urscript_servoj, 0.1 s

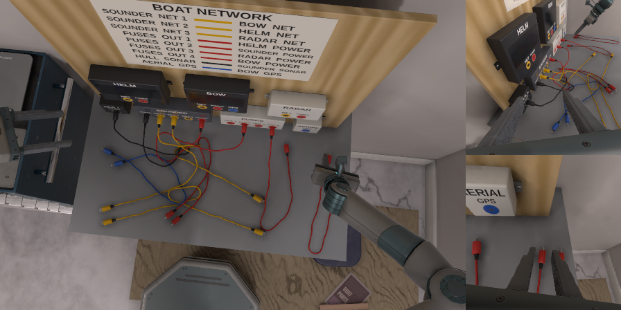R joints 83 54 -120 99 -146 45 89, 675 -403 50, 58 -9 -81, -16 -99 0, 31. L joints 78 72 -88 90 -45 50 -67, 631 379 266, 36 -72 -59, -89 -45 0, 77. Torso joints 829. Base. Camera 394 -110 1271, 21 2 -98, 11 -99 0
servoj([1.4474, 0.9373, -2.1021, 1.7269, -2.5529, 0.7839, 1.5490]) # right
rq_move(193) # right
servoj([1.3688, 1.2532, -1.5352, 1.5648, -0.7780, 0.8701, -1.1695]) # left
rq_move(101) # left
set_torso([0.829])
set_base([0.000, 0.000, 0.0000])

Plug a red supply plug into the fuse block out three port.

servoj([1.4028, 0.9048, -2.1115, 1.6661, -2.5952, 0.7432, 1.5883]) # right
servoj([1.3698, 1.2538, -1.5348, 1.5655, -0.7781, 0.8709, -1.1685]) # left
set_base([0.000, 0.000, 0.0001])
